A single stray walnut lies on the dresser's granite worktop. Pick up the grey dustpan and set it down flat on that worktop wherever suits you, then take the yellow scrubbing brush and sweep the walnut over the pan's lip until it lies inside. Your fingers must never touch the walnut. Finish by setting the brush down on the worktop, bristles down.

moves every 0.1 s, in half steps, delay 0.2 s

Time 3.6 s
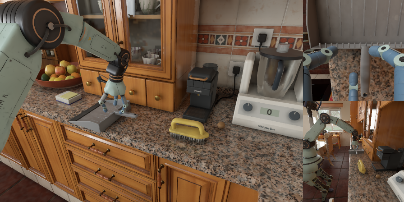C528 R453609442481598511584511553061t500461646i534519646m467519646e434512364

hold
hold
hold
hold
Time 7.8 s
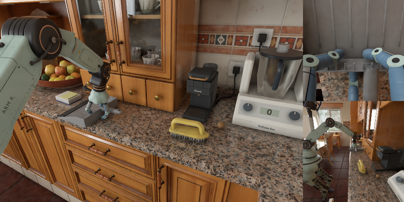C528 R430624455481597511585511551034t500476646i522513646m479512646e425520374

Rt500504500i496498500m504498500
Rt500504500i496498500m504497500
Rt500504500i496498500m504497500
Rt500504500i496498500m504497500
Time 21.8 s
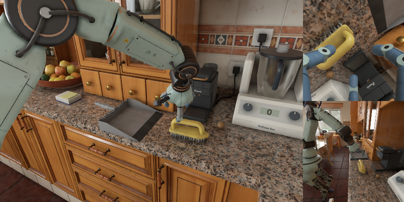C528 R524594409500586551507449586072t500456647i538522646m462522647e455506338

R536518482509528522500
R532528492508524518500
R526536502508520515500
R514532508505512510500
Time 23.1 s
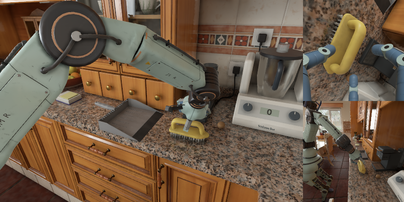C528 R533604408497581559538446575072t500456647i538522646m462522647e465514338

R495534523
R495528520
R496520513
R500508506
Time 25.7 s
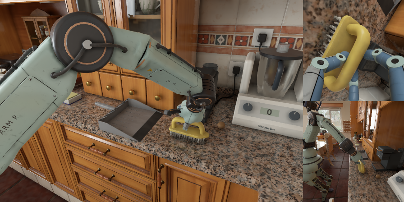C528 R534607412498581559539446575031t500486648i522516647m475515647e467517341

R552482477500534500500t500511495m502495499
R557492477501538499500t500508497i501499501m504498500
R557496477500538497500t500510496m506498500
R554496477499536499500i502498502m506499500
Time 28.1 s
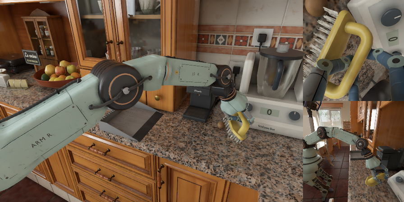C528 R587606408557580519582445484023t500495645i524516647m480513646e478543351

R496500493498506496500
R488502486498508490500
R484504479498512487500
R478504474497514483500
R476504473495516482500
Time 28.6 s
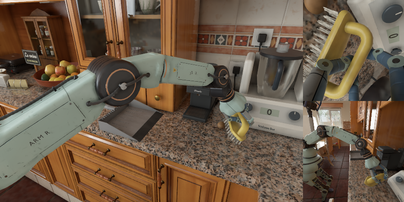C528 R585607406562577515578441481022t500495645i524516647m480513646e475537351

R476504473495516482500
R478506471495516482500
R478506471495516482500
R479506472494516480500
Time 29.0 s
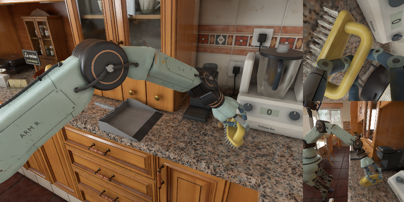C528 R580608399575567504565429474022t500495645i524516647m480513646e469529352

R482508475492514479500
R489508479491512481500
R494512486492508485500
R498516496497502492500
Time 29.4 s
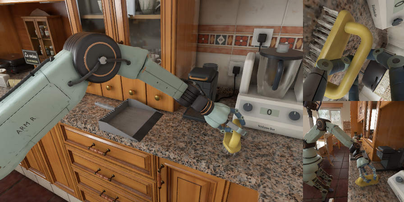C528 R577609393583556494552420472022t500495645i524516647m480513646e466528354

R501516499498500496500
R501510499
R500504500
hold
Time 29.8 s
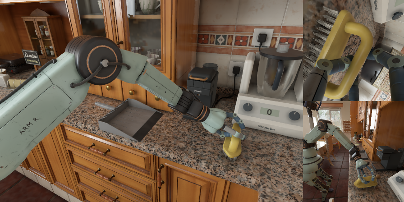C528 R577612392586551491547416473022t500495645i524516647m480513646e467530356

hold
Rt500496499i505503500m496502499
hold
Ri505503500m497502499
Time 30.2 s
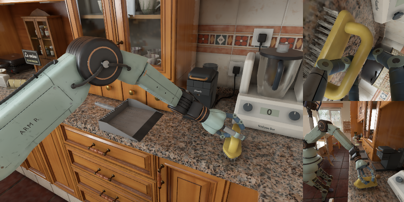C528 R577612392586551491547416473022t500496644i524516647m480512646e467530356

R500500500t500496499i506504500m495503500
Rt500496499i506504500m494504501
Rt500495500i506503500m493504501
Rt500492502i506502500m493504501
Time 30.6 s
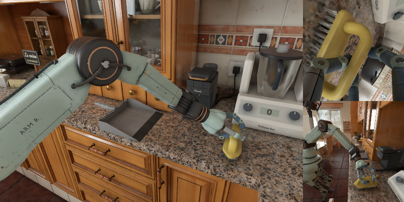C528 R577612392586551491547416473033t500490643i531519647m476515645e467530356

Rt500490503i505502500m493503501
Rt500490503m493503501
Rt500492502m493503501
Rt500496501i502500499m494503500
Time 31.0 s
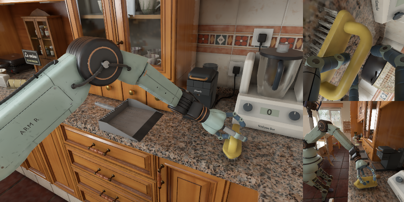C528 R577612392586551491547416473050t500481645i537522647m468519646e467530356

hold
Rt500484500i496497500m503498500
R494496500502500504500t500479500i499499500m500499500
R489492503503500508500t500477500m500499500
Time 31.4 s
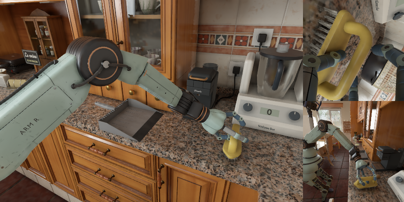C528 R577612392586551491547416473060t500475646i538522647m462522647e467530356

R486494503505500515500t500479501m498501500
R487496502506502522500t500481501m499501500
R494498500509502528500t500482501
R500500500512500531500t500484501
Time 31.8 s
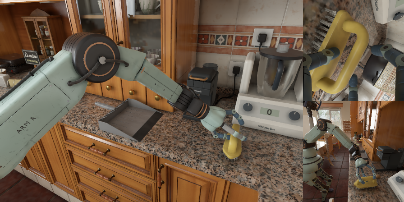C528 R574610392580559492555422469069t500460645i537522647m462521647e466526354

R503500500514500532500
R504500498513500534500
R504502498513500534500
R506502500515500533500t500498501
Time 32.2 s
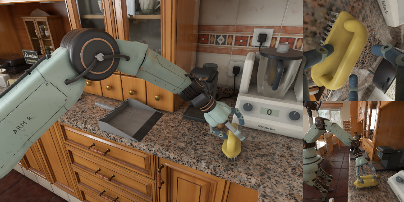C528 R574609392566575497569438463076t500449646i538522647m462522647e468526350

R507500498515500531500t500508501
R506500500515500531500t500511500
R503502500511500524500t500510500
R503502500508500515500
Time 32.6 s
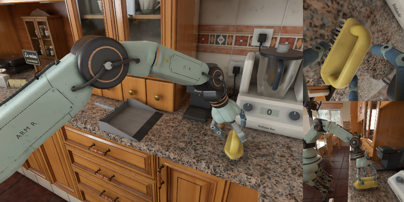C528 R574610392546588506581460457076t500448647i538522647m462522647e474531347

R500500500506500508500t500502500
R500500500
hold
hold
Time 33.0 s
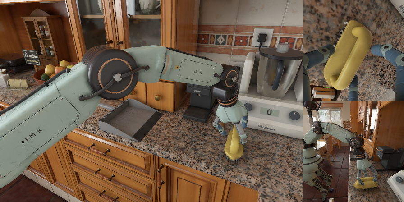C528 R574610393537592511585471456071t500456647i538522647m462522647e477534346

Rt500509500i494497500m506497500
Rt500504502i495497500m505497500
Rt500505502i495497500m505497500
Rt500505502i495497500m505497500
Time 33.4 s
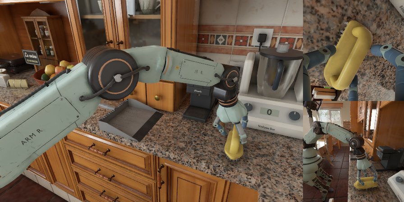C528 R575610392537592511585471456062t500461648i534519647m466520647e477534346

Ri495497500m505497500
Rt500505501i495497500m505497500
Rt500505501i495497500m505497500
Rt500506501i495497500m504498500
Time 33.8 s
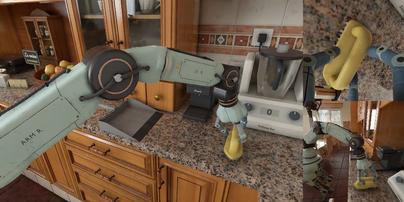C528 R575610392537592511585471456052t500466649i530517647m470517647e477534346

Rt500507500i494497499
Rt500508500i494496499
Rt500509499
Rt500509499i497497499
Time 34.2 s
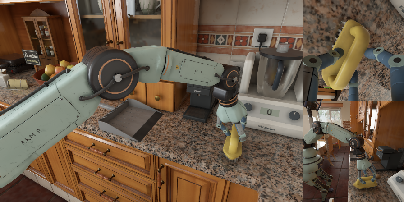C528 R575610392537592511585471456039t500475650i524514647m474515647e477534346

Rt500509498i500499499
Rt500510497i503500499
R500498500t500510497i505500500
R501492501i506500500
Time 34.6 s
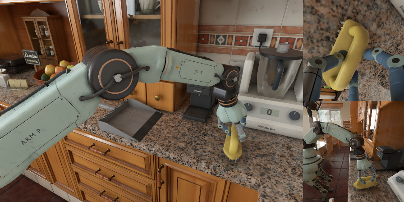C528 R575610392537592511585471456035t500481649i524515646m474516647e477534346

R506484505499498499500i507499500m499497499
R512478514497494494500i506497501m499494499
R515478522495488487500i503495501m499493498
R518484530494482480500
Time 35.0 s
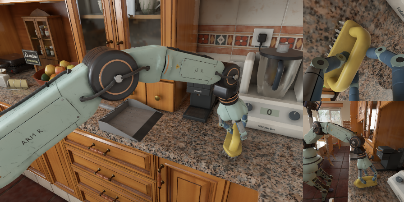C528 R577607394539591511585468459039t500484649i531517647m473516647e477535346

R520492535492480476500
R520496538492480476500
R517498538495482482500
R513500536498484487500
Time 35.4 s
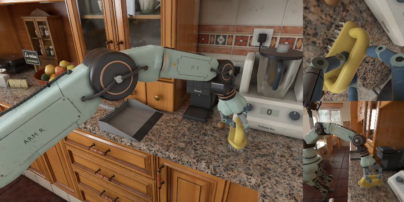C528 R581605401551585512584454472038t500484649i531516648m472514646e476536349

R508500529501488493500
R505502518500492497500
R502502510
hold
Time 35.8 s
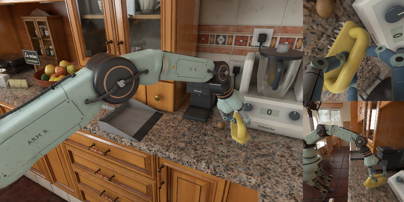C528 R583605408554582516584449481038t500484649i531516648m472514646e476540351

R499498501
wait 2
R499500504501498499500
R497502509503496497500
R495504514503492494500
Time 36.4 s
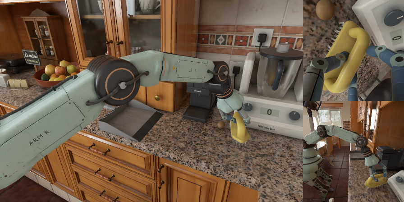C528 R583605408555582517583448481038t500484649i531516648m472514646e476540352

R494504519501490493500
R492504523503490491500
R491506522504488493500
R488504516503484497500
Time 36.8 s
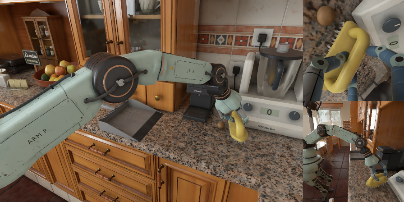C528 R582606413558579522582444485038t500484649i531516648m472514646e475538352

R485500510501480499500
R486498509501476499500
R488498510500474500500
R492500512500470500500
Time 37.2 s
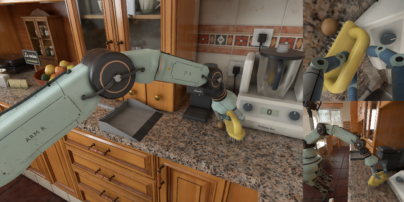C528 R579607416556577530582443495038t500484649i531516648m472514646e474535351

R496500513500466500500
R498500511500464500500
R496498510501462501500
R495500509501464501500
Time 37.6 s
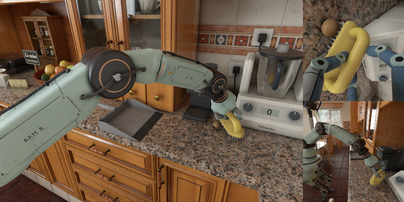C528 R577607419547577542581443514038t500484649i531516648m472514646e476536349

R492500506500466500500
R483500501500474500500
R476498497500480500500
R471498493500484500500
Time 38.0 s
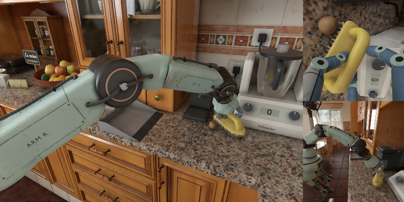C528 R574607421534577554574443536038t500484649i531516648m472513646e479539347

R470500491500488500500
R471498490499496501500
R470500488
R470500488499508501500
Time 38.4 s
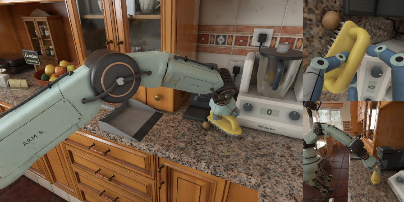C528 R569607420529577557570442542038t500484649i531516648m472513646e476533345

R467500488499512501500
R466498490499518504500
R464498491499524504500
R464500494497528503500
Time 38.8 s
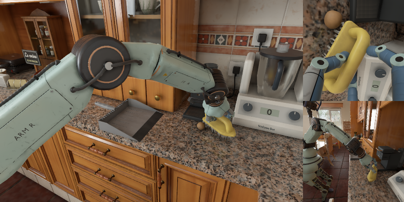C528 R562607417532578554574444537038t500484649i531516648m472513646e471524345

R463500496497530503500
R462500497497532503500
R463500498497534503500
R463500501499536504500
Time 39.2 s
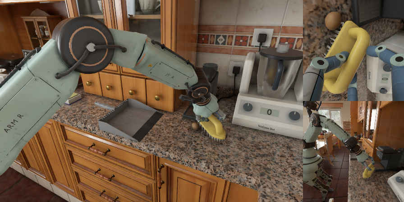C528 R553607415542579544582446518038t500484649i531516648m472513646e463517347

R463500504500536503500
R462498506500534503500
R464498510500532503500
R469498510499528501500
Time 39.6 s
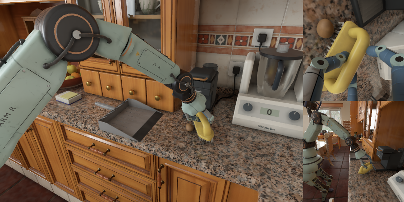C528 R546607416549580533585448499038t500484649i531516648m472513646e456513349

R473500508499524501500
R480500504500518500500
R487500502500510500500
R494500500500506500500
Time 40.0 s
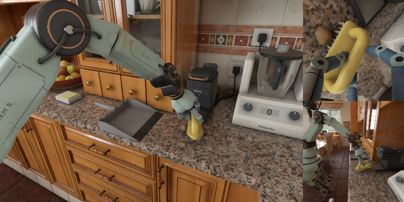C528 R540607417554581523584449482038t500484649i531516648m472513646e452512352

hold
hold
R500498500
hold
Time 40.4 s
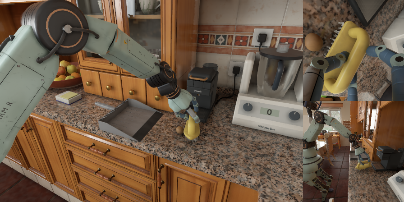C528 R539607417555581521583449479038t500484649i531516648m472513646e451512353

hold
hold
R497500497500504500500
R491502492501508501500
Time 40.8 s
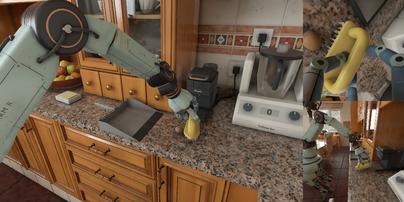C528 R539607417555581521583449479038t500484649i531516648m472513646e451512353

R484504485503516503500
R477504481503522503500
R466504493502518504500
R459502506500512503500
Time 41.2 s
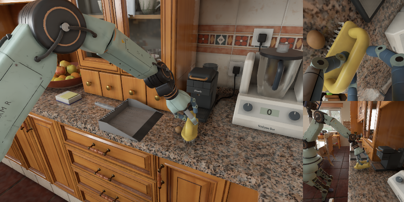C528 R535608414556581516581451468038t500484649i531516648m472513646e449511352

R457502514500506500500
R457500520
R458500521
R458498521
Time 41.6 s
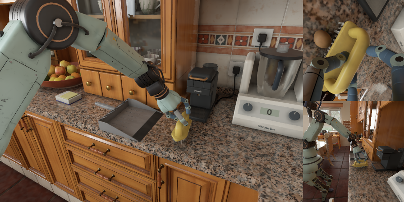C528 R526608418556581514580451464038t500484649i531516648m472513646e445509354

R458500521
R458500521
R458500521
R457498523
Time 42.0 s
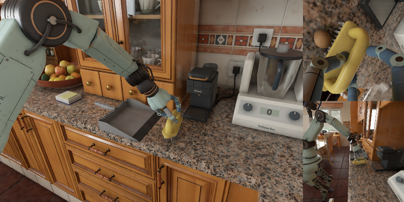C528 R516608422556582514580451464038t500484649i531516648m472513646e441508355

R458498521
R458498521
R458498521
R458498521
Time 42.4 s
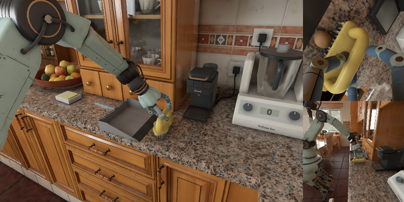C528 R507608427556582514580451464038t500484649i531516648m472513646e437508357

R458496521
R458496521
R458496521
R460496520
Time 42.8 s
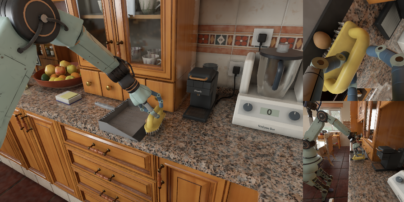C528 R498608432556582514580451464038t500484649i531516648m472513646e433507359

R458498521
R461498521
R465498520
R469498515
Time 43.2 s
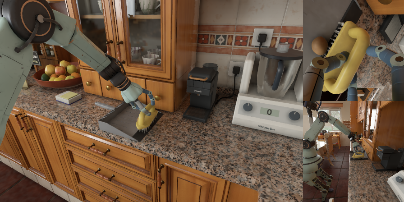C528 R490607436556582514580451464038t500484649i531516648m472513646e430507361

R472500512
R475500512
R478500512
R478500512
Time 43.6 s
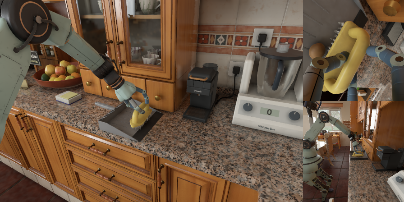C528 R484607439556582514580451464038t500484649i531516648m472513646e427508362

R478500512
R478500512
R483500509
R489498506
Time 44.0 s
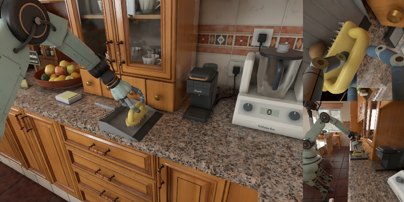C528 R479607442556582514580451464038t500484649i531516648m472513646e425509364

R499496499
R510492493
R525486488
R538482483
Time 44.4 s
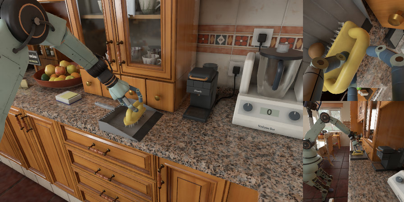C528 R479606442556582514580451464038t500484649i531516648m472513646e425508363

R554484477
R566490474
R577496470
R582500470
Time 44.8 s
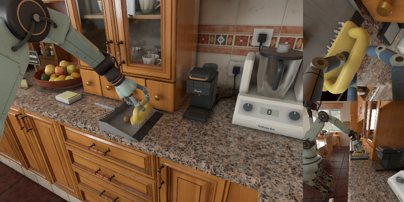C528 R490603437556582514580451464038t500484649i531516648m472513646e429507360

R580502473
R571506476
R553518481
R532528489
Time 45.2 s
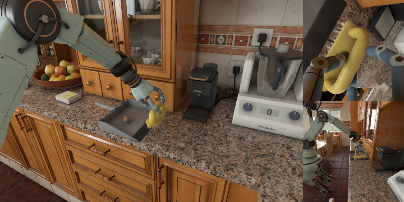C528 R507604431556582514580452464038t500484649i531516648m472513646e436508358

R515528495
R506518497
R500508497
hold
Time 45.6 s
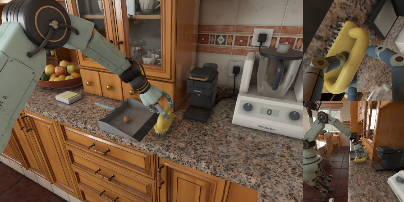C528 R512610430556582514580451464038t500484649i531516648m472513646e439511359

hold
Rt500504498i496499499m501502500
R500500500t500501500i499500500m500501501
Rt500499500i501500500m499500500
Rt500496500i504501500m497500500
